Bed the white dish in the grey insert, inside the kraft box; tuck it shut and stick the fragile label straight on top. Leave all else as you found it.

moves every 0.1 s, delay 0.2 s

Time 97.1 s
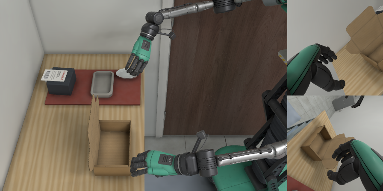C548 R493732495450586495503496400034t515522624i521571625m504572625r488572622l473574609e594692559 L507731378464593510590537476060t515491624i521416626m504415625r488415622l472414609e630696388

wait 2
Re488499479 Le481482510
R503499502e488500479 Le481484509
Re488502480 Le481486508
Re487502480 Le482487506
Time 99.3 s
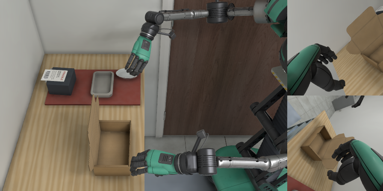C548 R493731495450586495502496400034t515522624i521571625m504572625r488572622l473574609e590708562 L506731378464593509590537475060t515491624i521416626m504415625r488415622l472414609e629715383

Re484512482 Le481501504
R501500502e484511482 Le481501505
Re484511481 Le481501505
Re484511482 Le481501504
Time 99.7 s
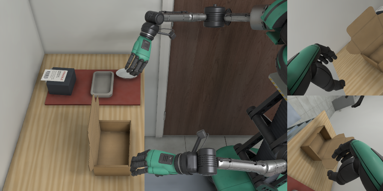C548 R493731495450586495502496400034t515522624i521571625m504572625r488572622l473574609e588714562 L506730378464593510590537476060t515491624i521416626m504415625r488415622l472414609e627722381

Re484512482 Le481502504
Re484511482 Le481502504
R502500501e484511482 Le481501504
Re484511482 Le481501504
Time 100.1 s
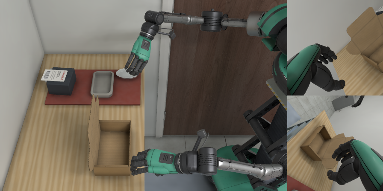C548 R493731495450586495502496400034t515522624i521571625m504572625r488572622l473574609e585720562 L507730378464593509589537475060t515491624i521416626m504415625r488415622l472414609e625728380

Re483511482 L503500501e481502504
Re483511482 Le481503504
R501501501500500500500e483511482 Le481503504
Re483511482 Le481503504
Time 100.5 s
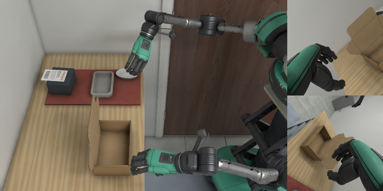C548 R493731495450586495502496400034t515522624i521571625m504572625r488572622l473574609e582726562 L507730378464593509589537475060t515491624i521416626m504415625r488415622l472414609e622734378

Re483512482 L502500501e481503504
Re483513482 Le481503504
Re483512482 Le481503504
Re483511482 Le481503504
